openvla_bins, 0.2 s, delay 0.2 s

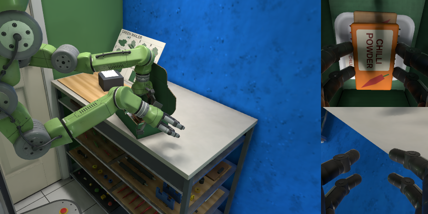R 62 84 962, 80 46 38, -29 -26 92, 36, tips 19 -26 147, 18 26 147, -18 26 147, -18 -26 147. L -88 12 1136, -7 87 49, -84 21 -49, 50, tips 18 33 146, 18 -33 146, -18 -33 146, -18 33 146. Base. Camera 1459, 6 -87 -49

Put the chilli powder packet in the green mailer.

128 128 128 128 128 128 73 128 128 128 128 128 128 128 128 128 128 128 128 128 128 128 128 128 128 71 128 128 128 128 128 128 128 128 128 128 128 128 128 128 128
